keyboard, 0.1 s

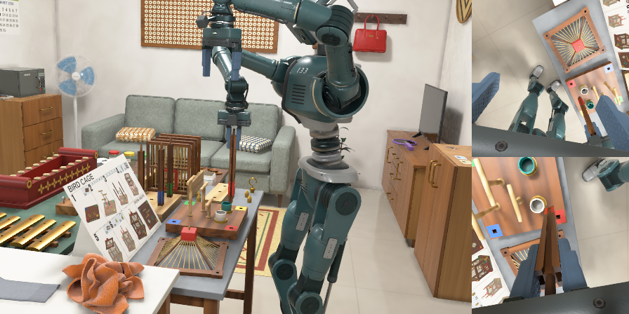R 7 358 1620, 0 100 1, 98 0 -17, 20. L -38 92 1301, 0 100 0, -66 0 75, 110. Base. Camera 689, 1 24 97, 100 -5 0

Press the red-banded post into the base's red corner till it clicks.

R> d2 f17 s10 x20
